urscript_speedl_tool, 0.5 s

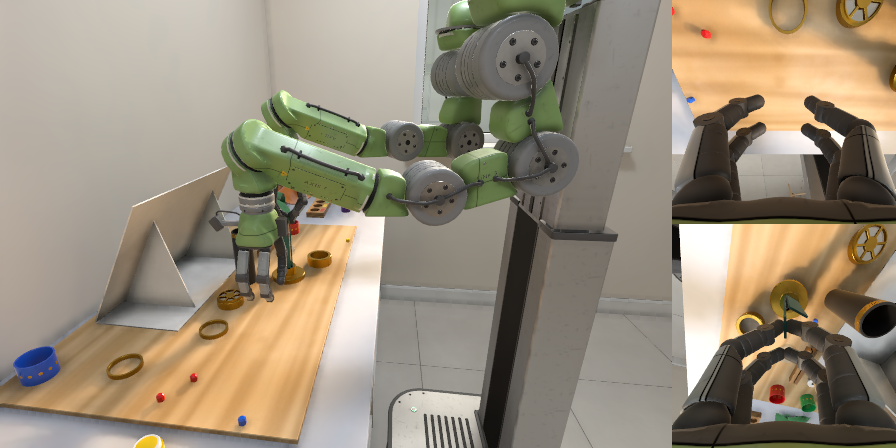R -125 292 863, 0 100 0, -97 0 -23, 0, tips 18 -5 146, 18 9 146, -18 6 145, -18 -6 145. L -137 336 593, 0 100 0, 17 0 98, 43, tips 19 30 146, 18 -30 147, -18 -30 147, -18 30 146. Base. Camera 1260, -1 34 94, 100 2 0

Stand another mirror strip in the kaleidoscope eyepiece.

speedl(in_tool([0.000, 0.000, 0.022, 0.00, 0.00, 0.00]), a=5) # right
rq_move(255) # right
set_thumb([0.000, 0.000, 0.000]) # right
set_index([0.000, 0.000, 0.000]) # right
set_middle([0.000, 0.000, 0.000]) # right
set_ring([0.000, 0.000, 0.000]) # right
speedl(in_tool([0.000, 0.000, 0.000, 0.00, 0.00, 0.00]), a=5) # left
rq_move(167) # left
set_thumb([0.000, 0.000, 0.000]) # left
set_index([0.000, 0.000, 0.000]) # left
set_middle([0.000, 0.000, 0.000]) # left
set_ring([0.000, 0.000, 0.000]) # left
set_base([0.000, 0.000, 0.000])
